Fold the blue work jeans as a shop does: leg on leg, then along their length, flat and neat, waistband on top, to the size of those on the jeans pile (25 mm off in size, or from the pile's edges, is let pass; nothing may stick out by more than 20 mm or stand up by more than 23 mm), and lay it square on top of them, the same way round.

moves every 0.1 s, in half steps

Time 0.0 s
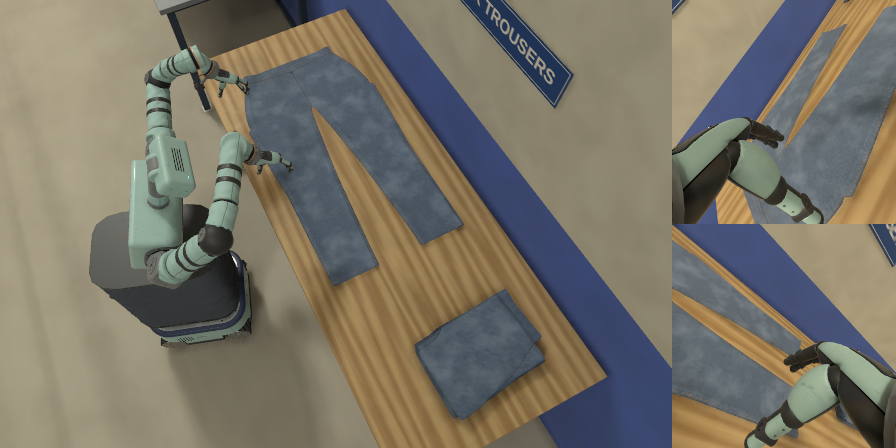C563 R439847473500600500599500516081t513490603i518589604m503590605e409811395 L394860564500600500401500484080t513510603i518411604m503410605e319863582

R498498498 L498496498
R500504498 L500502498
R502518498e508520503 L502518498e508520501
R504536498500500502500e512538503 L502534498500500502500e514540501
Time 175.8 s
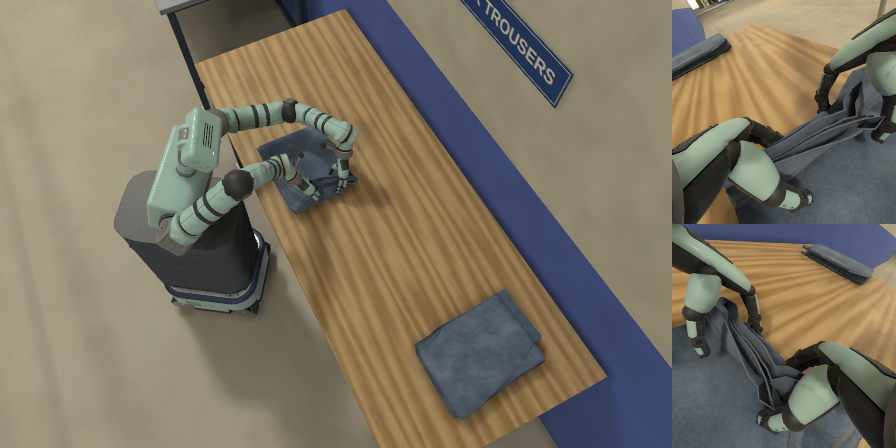C563 R466915495514591540566522428047t513510604i517569605m504572605e416823445 L486916505458591503460478589058t513493605i518413605m504430605e441891569

R503500492t500504500i500495500m500495500 L499498492t500496500m500505500
R503498492t500504500i500495500m500495500 L499498494t500496500m500505500
R501498494t500504500i500495500m500495500 L501498494m500505500
R501498494t500504500i500495500m500495500 L501498492t500497500m500505500
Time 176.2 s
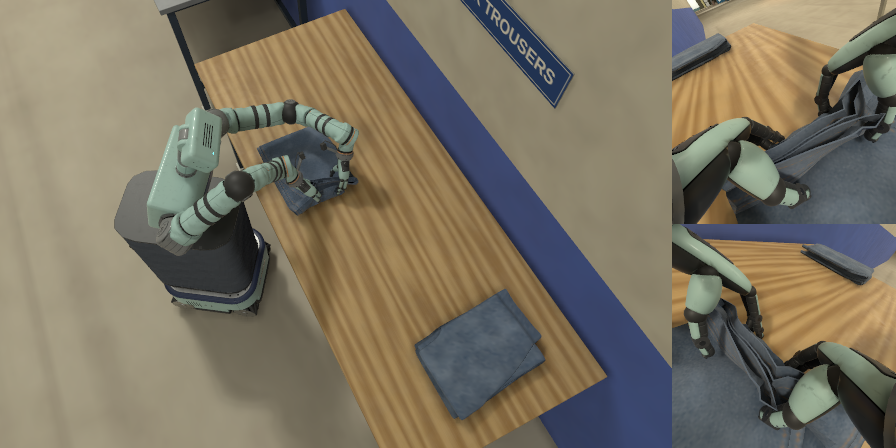C563 R467916493514591540566522428038t513515604i517564605m504566605e417823444 L486916504458591503460478589051t513488605i518413605m504436605e442891567

R503498494i500495500m500495500 L501498492t500497500m500505500
R503498492t500504500i500495500m500495500 L501498492t500497500m500505500
R503498492t500504500i500495500m500494500 L499498492t500497500m500505500
R503498494t500504500i500495500m500494500 L499496492t500497500m500506500
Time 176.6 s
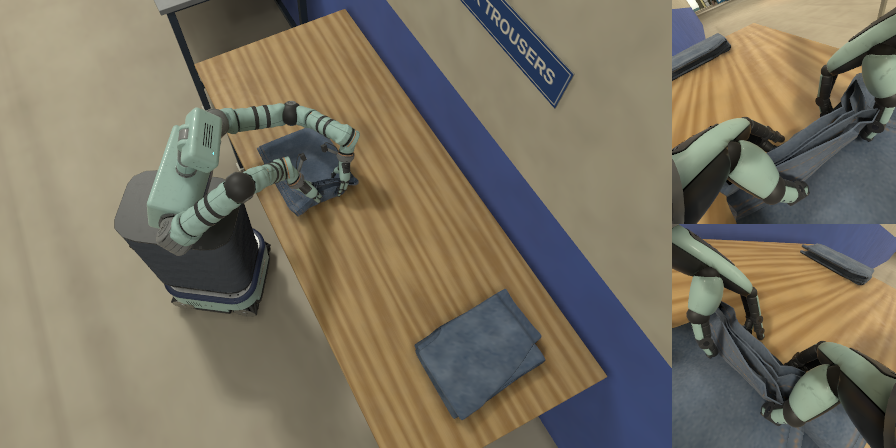C563 R468916492514591540566522428028t513519604i517559605m504560606e417823443 L487916502458591504461478589045t513485605i518413605m504442606e442891566

R501498494t500504500i500495500m500494500 L501496492t500497500m500506500
R501498494t500504500i500494500m500494500 L501498492t500497500m500506500
R501498494t500505500i500494500m500494499 L501498494t500497500m500506500
R500498496t500505500i500494500m500493499 Lt500497500m500506499
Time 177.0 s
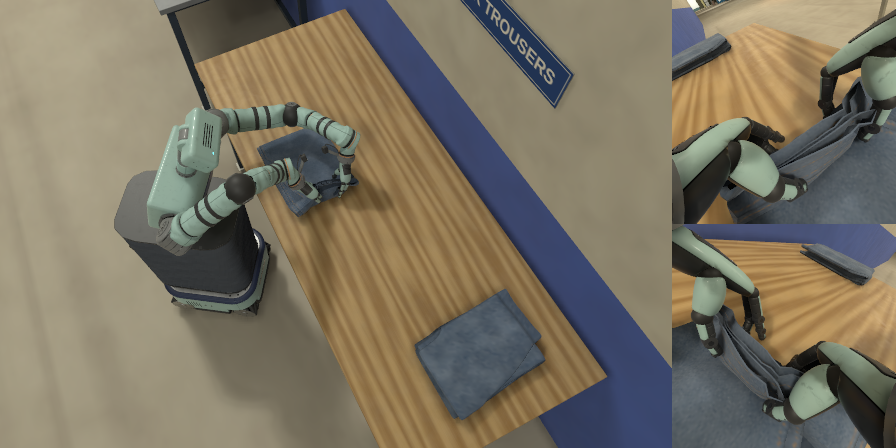C563 R468916491514591540566522428019t513522605i517554606m504554606e418823442 L488917501458591503460478589038t513482605i518413605m504448606e443891565

Rt500506499i500493499m500494499 L498498498t500496500m500507499
Rt500507499i500492499m500494499 Lt500496500m500506499
Rt500502499i500492499m500494499 Lt500496500m500506500
Ri500492499m500493499 Lt499495500m500506500
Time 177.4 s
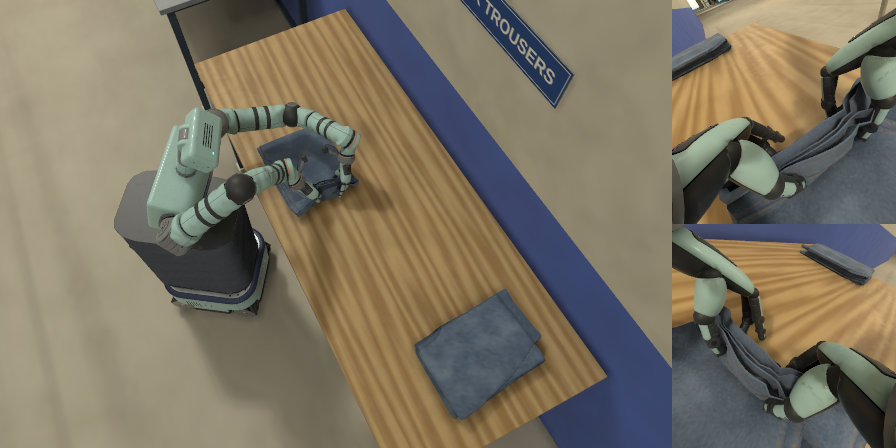C563 R469916491514591540566522428015t513522605i518549606m504550606e418823442 L488917501458591503460478589033t513479605i518413605m504454606e443891564

Ri500497499m500493499 Lm500506499
Rm500493499 Lt500494499m500508498
Rt500503500m500493499 Lt500493499
Rt500508499i500493498m500496498 Lt500495499m500503498
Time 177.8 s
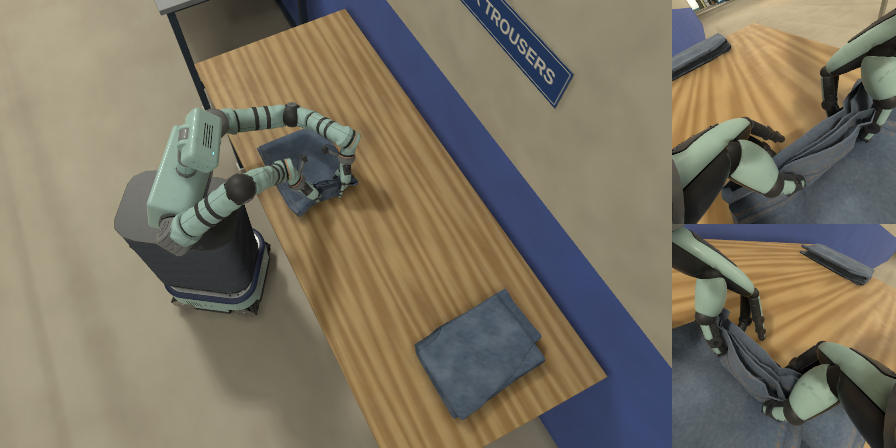C563 R469916491514591540566521428015t513520605i518548606m504546607e418823442 L488917500458591503461478589030t513478605i518413605m503457607e443891564

Rt501517496i499487496m500494496 Lt500489497i500506502m501505497
Rt502525492i498482493m500491494 Lt501481494i500512503m501508495
Rt502526491i498483493 Lt502476491i500515503m501511494
L498496498
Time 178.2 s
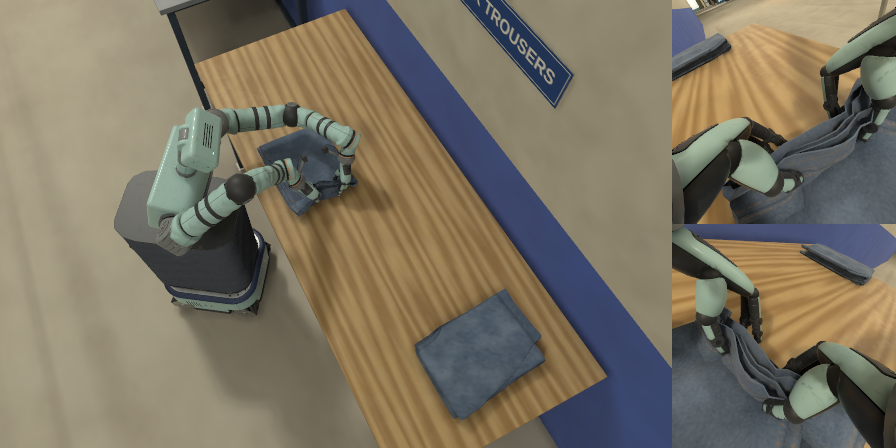C563 R469916491514591540566521428010t514522605i521544606m503545605e418823442 L488917501458591503461478589020t514473604i518424608m503456607e443891564

Rm501491496
Li500502500
Ri495484493
Rt501526491m502490496 Li500501500
R498496498t502527490i495483492m502490495 Lt501481492i500502500m501513494
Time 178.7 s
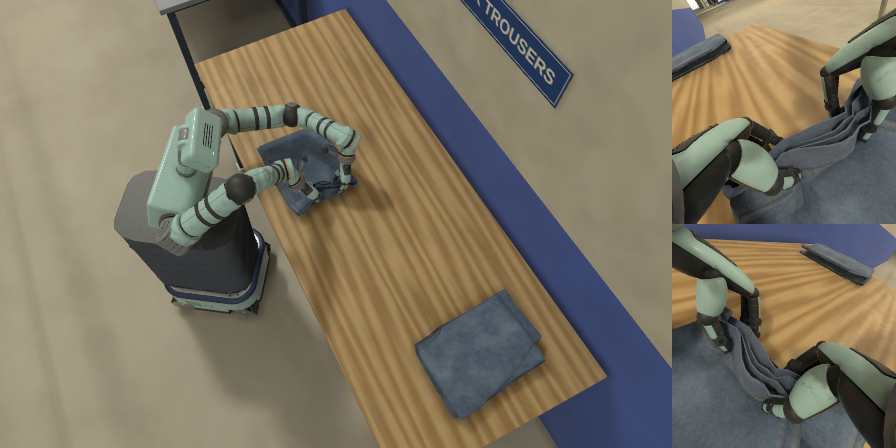C563 R469916491514591540566522428010t514522605i520544606m504545606e418823442 L488917500458591503461478589015t515470604i517430608m503455607e443891564

R496492500502500502500t502529490i495482492m501489495 L498490500502500500500t501480491i500503500
R496486500504500502500t502529489 L498486500504500502500m500514493
R496482500504500502500 L498482500506500503500
R496480502506498505500t502530489i496481491m501489495 L498478500506500503500
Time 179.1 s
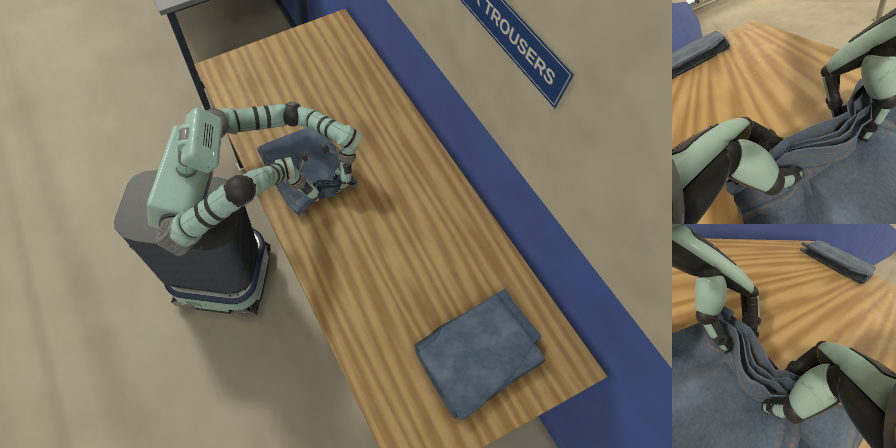C563 R468914491512590542566524429009t514522605i519543606m503544606e418823440 L488914501457590506461475589014t517470604i518432608m508455608e444889564

R496478502506498505500t502531489m501488495 L496476502506498503500
R496476500506500505500 L496474500508498503500
R494476499506500505500i497481491m500489494 L498476502508500503500
R494476499506500505500t502532488m500489494 L498476502506500503500
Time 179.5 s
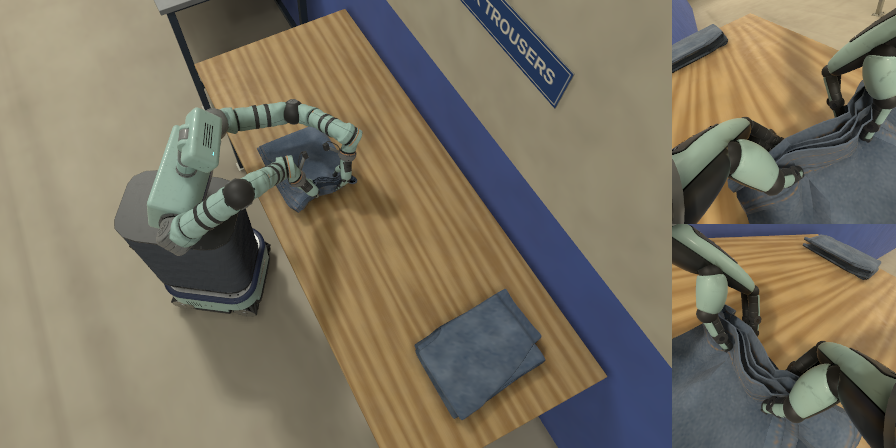C563 R468909492508589546565530430009t514521606i518543606m505543606e418821436 L488910502455588510461470587014t517470604i518432608m508455608e445884563

R496478500506500505500 L498478502506500503500
R496480500506500505500 L498478500506500503500
R496482500506500505500 L498482500506500503500
R496484500 L498484500506500501500
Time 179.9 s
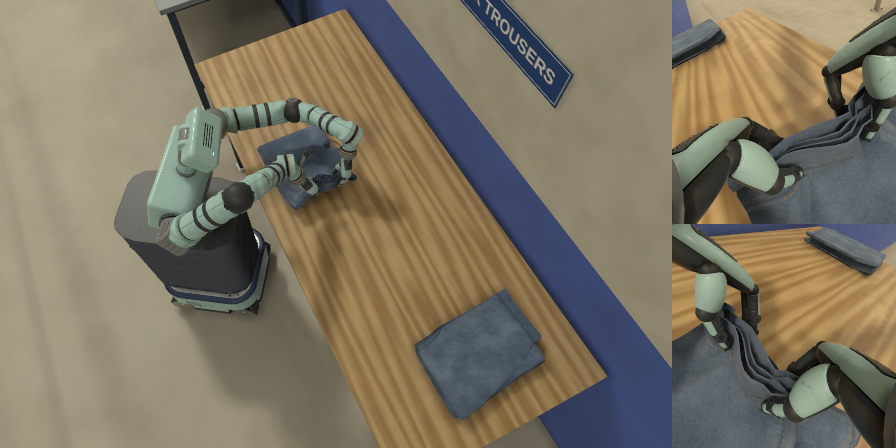C563 R468906492506587549564534431009t514521606i518543606m504543606e418820433 L487906502453587514462466586014t517470604i518432608m508454608e446880561

R496490500502500502500 L498490500
hold
R496496498
hold
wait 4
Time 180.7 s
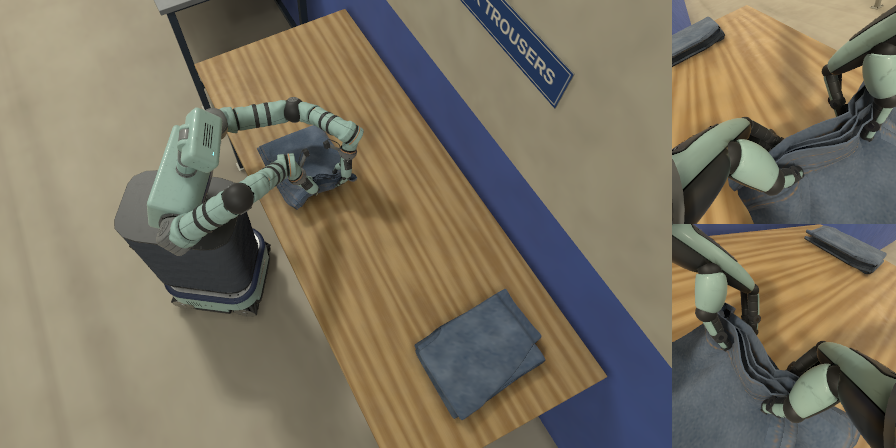C563 R467905492505587549563535431009t514521606i518543606m504543606e418820432 L487906502453587515462465586014t517470604i518432608m508454608e446879561

R494482501500498500500 L496482504
R491468507498496498500 L493466507498498500500
R491458509 L491456511
R489454511498498498500 L491454513498496498500
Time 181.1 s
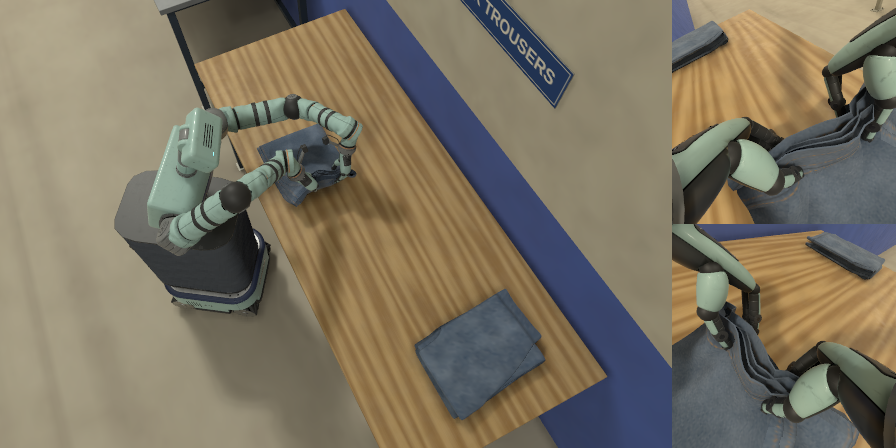C563 R467900494505587549565534432009t514521606i518543606m504543606e416818432 L486900504453587514461466586014t517470604i518432608m508454608e446876563

R489452511498496498500 L491450511496496498500
R489448511498496498500 L491448513496496500500
R489446509498496498500 L489446513498496500500
R489444509498496498500 L489442513498496500500
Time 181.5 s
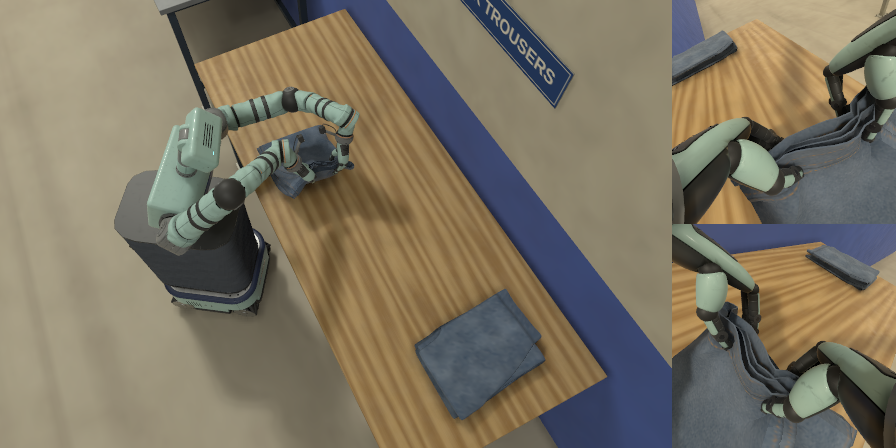C563 R465890497506588547567532433009t514521606i518543606m504543606e412814432 L485890507454588510458468585014t517470604i518432608m508454608e445871567

R489444507496496498500 L489444511496496498500
R489444505496494498500 L489444511496496498500e495482506
R490446503496492496500 L489446511494494497500
R492448499497492494500 L487448509494490497500
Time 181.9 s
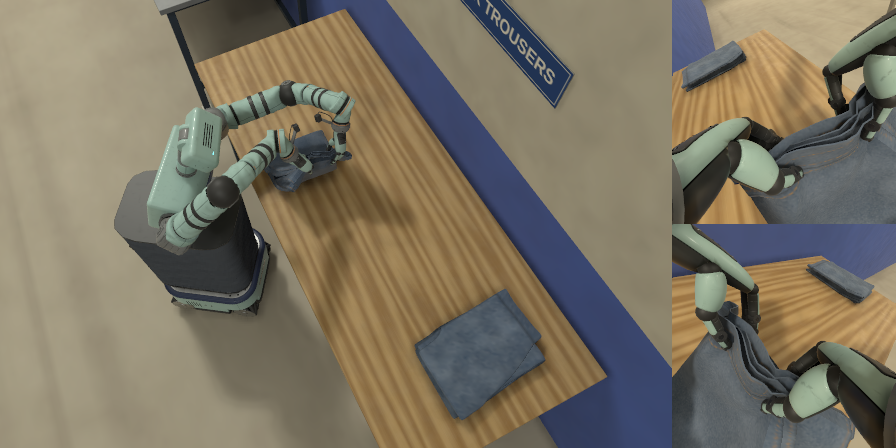C563 R463879498506589545570528435009t514521606i518543606m504543606e408811432 L483879510455589506455472585014t517470603i518432608m508454608e443866570

R490450499497490494500e502500484 L485450509494490497500
R490452499495490493500e506502482 L485452509494490495500
R490454499494490495500e505502486 L487454507494490495500
R488456499496490496500e506504484 L485456505494490497500
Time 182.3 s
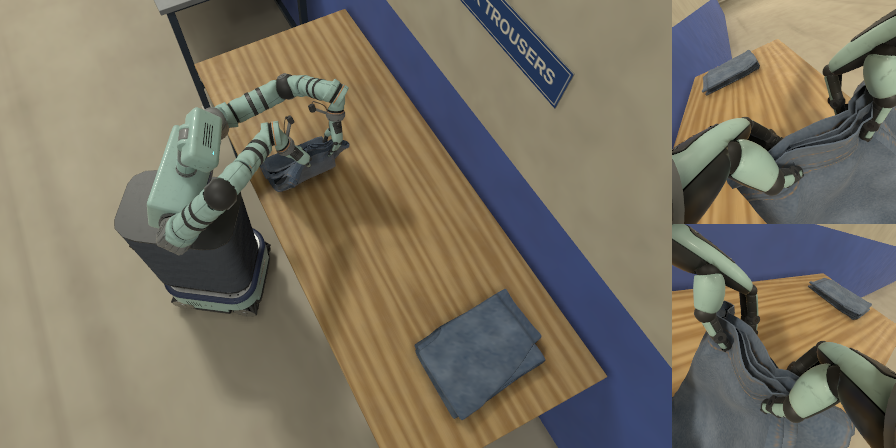C563 R462869499507591542576522439009t514521606i518543606m504543606e408809429 L480869512458591498448477582014t517470603i518432608m508454608e440861574

R488458495497492494500e503502486 L485462505494492497500
R490460495497492494500e497498490 L488464503494492495500
R490464495496492496500e499498492 L486466501494492495500
R488468497496492496500e505504490 L486472501496494498500
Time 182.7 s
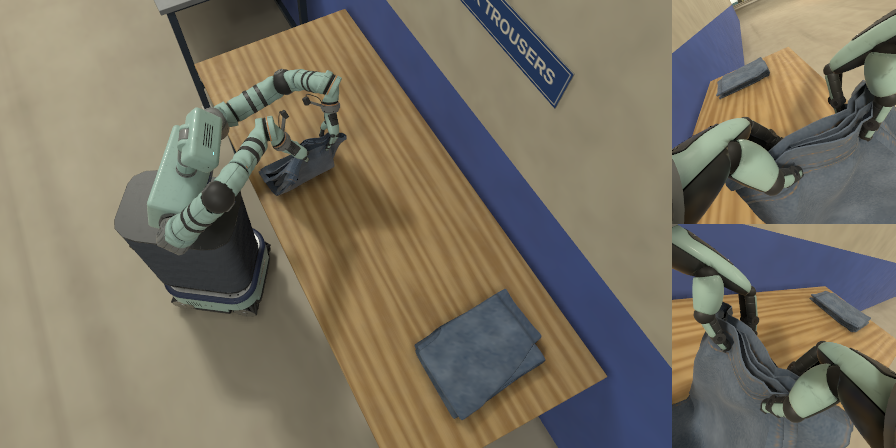C563 R460861498508591540581518443009t515521606i518543606m504543606e407809426 L478862512461592492442483580014t517470603i518432608m508454608e438859577

R490472495498494496500e507506491 L490474501496494498500
R492480495498494498500e507506493 L490480499496494498500
R494486495e506504497
L496494500
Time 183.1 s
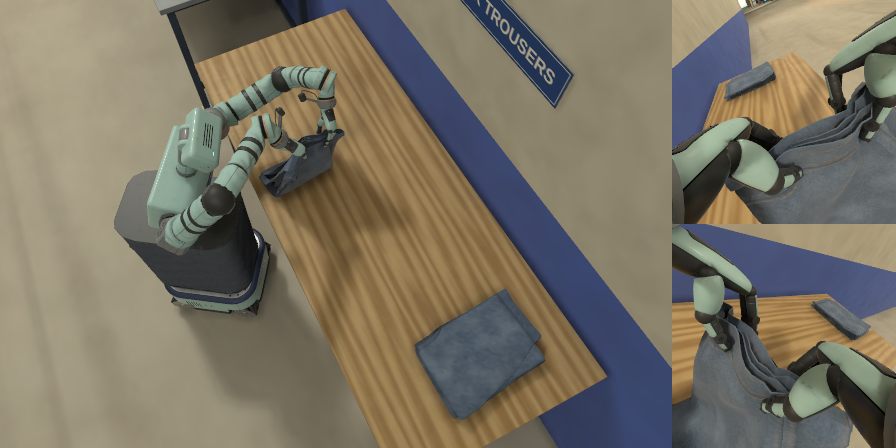C563 R460858498508592538583515446009t515521606i518543606m504543606e407809424 L476858513463592488439485578013t517469603i518432608m508454608e437857578

hold
R496494498
L498496498
hold
hold
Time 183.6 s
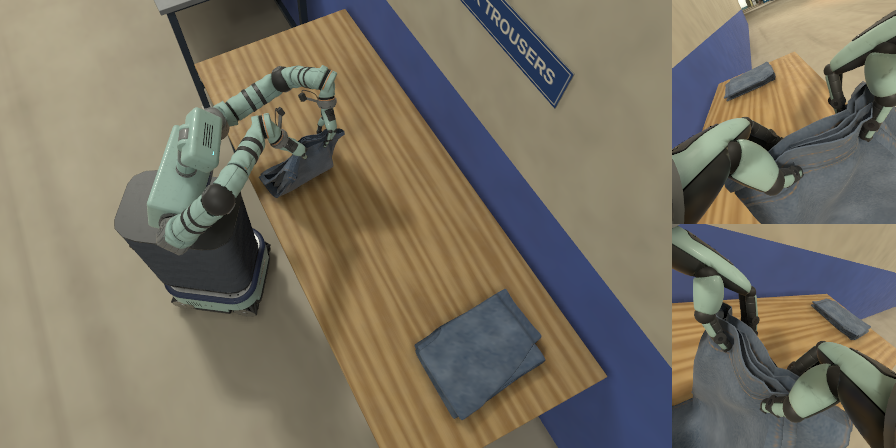C563 R459858498508592538583515446009t515521606i518543606m504543606e407809424 L476858513463592488439485578013t517469603i518432608m508454608e437857578

hold
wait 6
R495484491500496498500 L492488495500496500500
R491476487498494496500 L489478493498492498500
R490472483498492496500e508508477 L485472490498492498500
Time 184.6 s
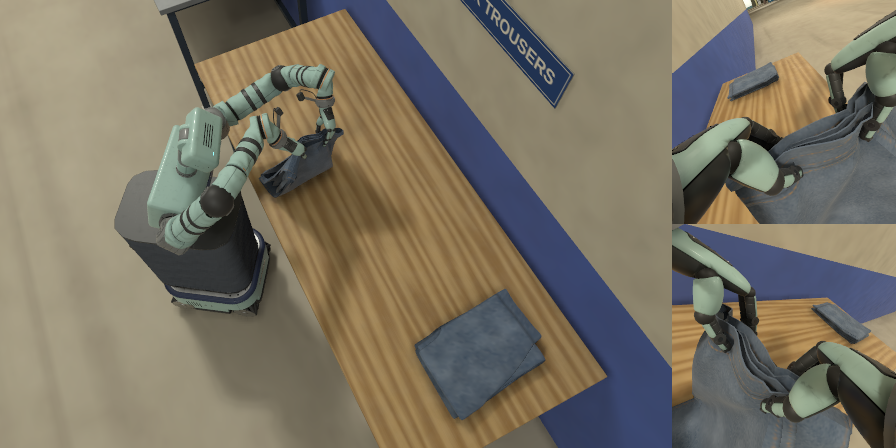C563 R459855496509592538585513449009t515521606i518543606m504543606e406808423 L475856512464592486436486576013t516469603i518432608m508454608e437856579

R490470483500490498500e517514472 L483470488498490498500
R490470479498488496500e509510471 L485472486496490496500
R490468477498488496500 L483470486496490496500
R488466477498488496500 L481468484496488498500
